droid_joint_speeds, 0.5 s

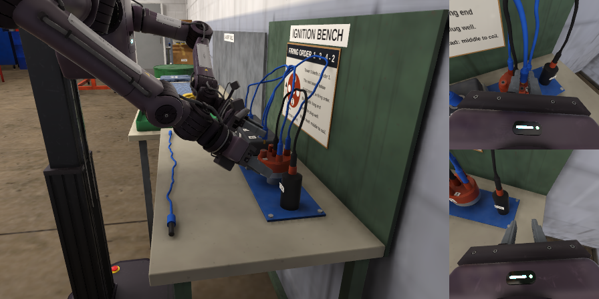R joints 68 102 -113 121 5 -15 -116, 445 -410 179, 77 7 -64, 26 -94 21, 32. L joints 78 7 -123 94 11 -57 -79, 521 -157 187, 79 -45 -41, -50 -87 0, 15. Torso joints 884. Base. Camera 251 -1031 487, 16 92 -37, 99 -17 0

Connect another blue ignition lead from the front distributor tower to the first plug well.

[0.00, -0.01, 0.00, 0.01, 0.01, -0.02, 0.00, 0.71, 0.01, 0.01, -0.01, 0.01, 0.01, 0.00, 0.00, 1.00, 0.000, 0.000, 0.000, 0.000]
